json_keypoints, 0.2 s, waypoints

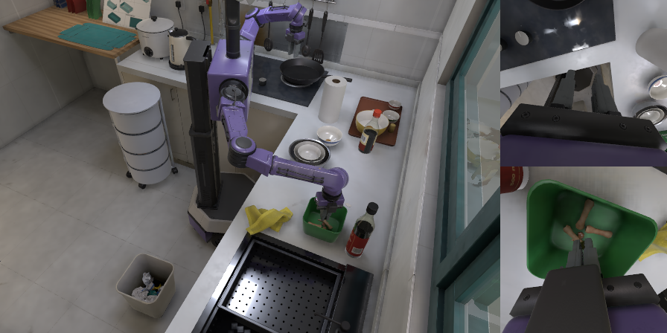R 470 -578 854, 0 0 -100, -98 -18 0, 7. L 330 311 1080, 0 0 -100, 71 -70 1, 30. Base. Camera 232 -1390 1899, -5 71 -70, 100 8 2
{"right": {"points": [470.3, -578.0, 974.4, 483.1, -575.9, 854.3, 456.9, -580.6, 854.4]}, "left": {"points": [329.9, 311.4, 1199.8, 348.1, 293.3, 1079.9, 312.7, 328.4, 1079.6]}, "base": [0.0, 0.0, 0.000]}

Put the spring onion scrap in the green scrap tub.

{"right": {"points": [469.8, -577.8, 957.7, 482.0, -576.2, 837.7, 457.9, -580.5, 837.7]}, "left": {"points": [329.7, 311.4, 1199.6, 348.0, 293.3, 1079.8, 312.6, 328.5, 1079.5]}}
